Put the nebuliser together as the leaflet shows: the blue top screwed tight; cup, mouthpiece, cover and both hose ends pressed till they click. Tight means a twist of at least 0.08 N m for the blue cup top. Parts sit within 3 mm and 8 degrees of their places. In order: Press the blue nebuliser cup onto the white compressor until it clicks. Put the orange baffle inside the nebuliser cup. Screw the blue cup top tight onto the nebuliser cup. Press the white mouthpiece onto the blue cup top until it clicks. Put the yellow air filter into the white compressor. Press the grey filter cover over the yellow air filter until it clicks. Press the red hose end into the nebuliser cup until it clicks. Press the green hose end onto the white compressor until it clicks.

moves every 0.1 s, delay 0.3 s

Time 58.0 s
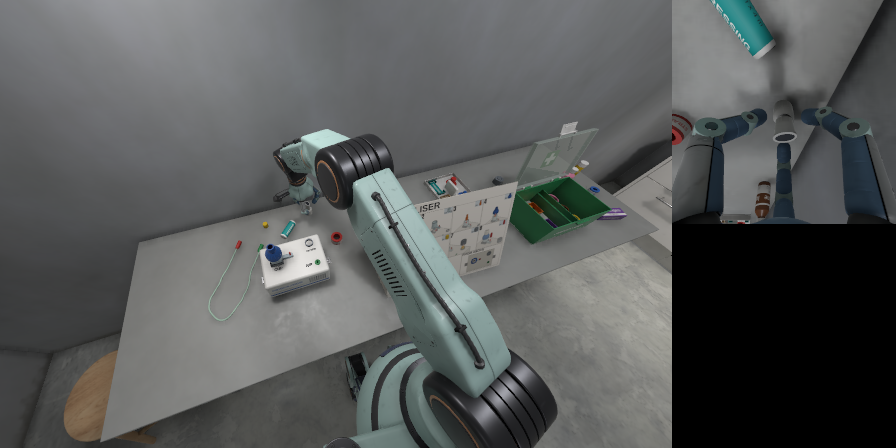C556 R471673388507599510495491599045t500470646i526515646m473515646e508565319

R500506500
hold
hold
hold
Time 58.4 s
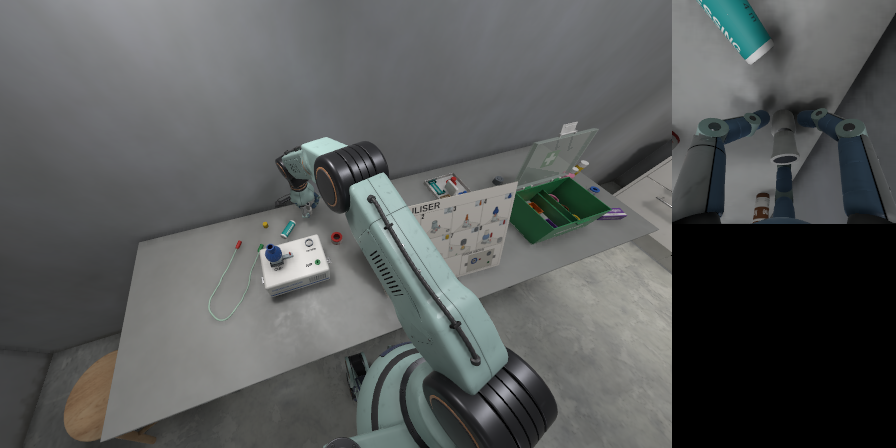C555 R471679388507599510495491599039t500472646i523513646m477514646e507569321

Rt500511500i491494500m509494500
Rt500503499i497498499m503498499
Rt500504500i497498500m503498500
Rt500505500i496498500m504498500
Rt500504500i497499501m503499501
Rt500505500i497498500m504498500
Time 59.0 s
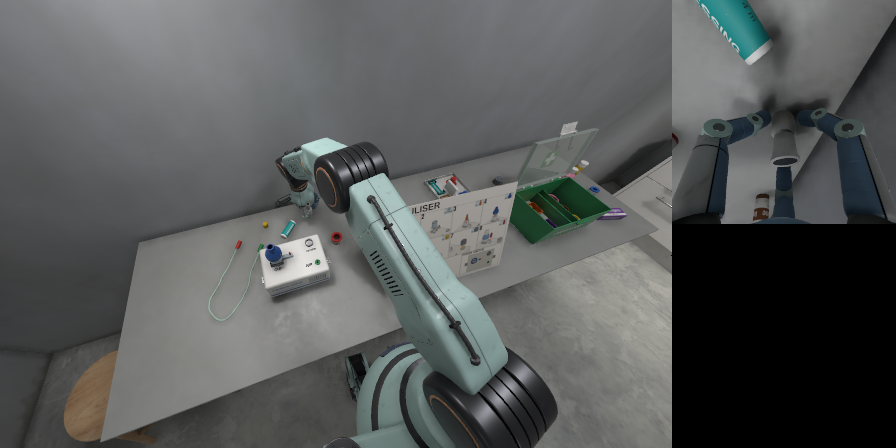C555 R471679388507599510495490599032t500476647i521512646m479512646e507570321

Rt500501500m501499500
Rt500504499i495497498m505496498
Rt500508497i491495496m509494496
Rt500508496i491495495m510494495
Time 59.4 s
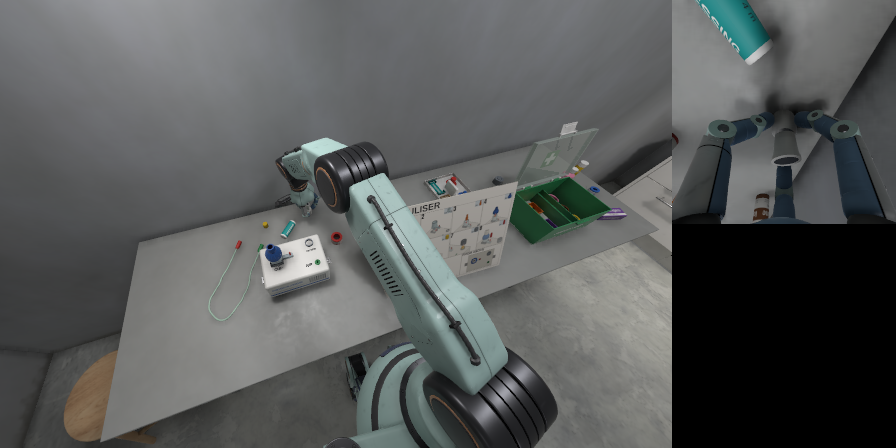C555 R471679388507599510495490599028t500479647i519511647m481511647e507570321

Ri492496496
hold
Rt500507497m508495496
hold
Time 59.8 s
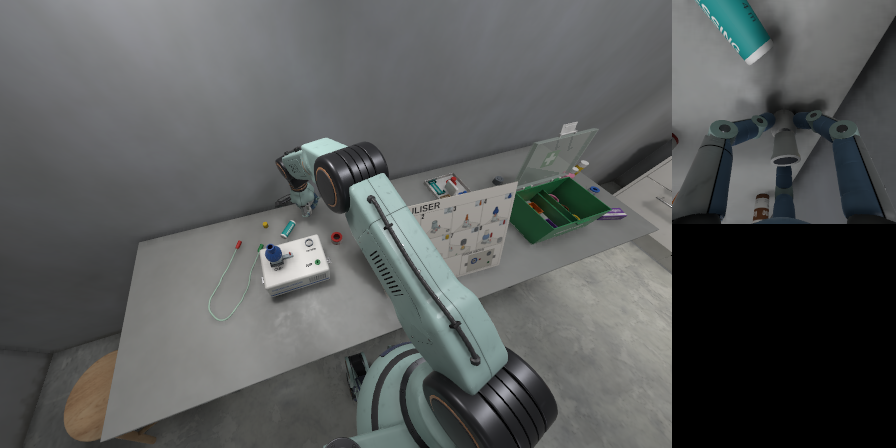C555 R471679388507599510495490599025t500480647i518510646m482510646e507570321

hold
R500488499
R500475498500499499500
R499464493499497499500
R496458487499494500500
